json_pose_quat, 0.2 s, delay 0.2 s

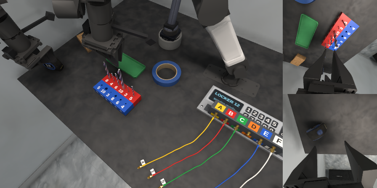R 399 -294 118, -2 -4 -100, -12 99 -3, 75. L 309 -16 162, 6 -16 -99, 97 24 2, 20. Camera 557 279 575, -39 -34 -85, -57 82 -7
{"right": {"position": [0.399, -0.294, 0.118], "rotation": [0.010, 0.060, -0.998, 0.017], "gripper": 0.075}, "left": {"position": [0.309, -0.016, 0.162], "rotation": [0.073, 0.615, 0.784, -0.044], "gripper": 0.020}}

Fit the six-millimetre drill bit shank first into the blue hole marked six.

{"left": {"position": [0.293, -0.025, 0.128], "rotation": [0.023, 0.669, 0.742, -0.028]}}
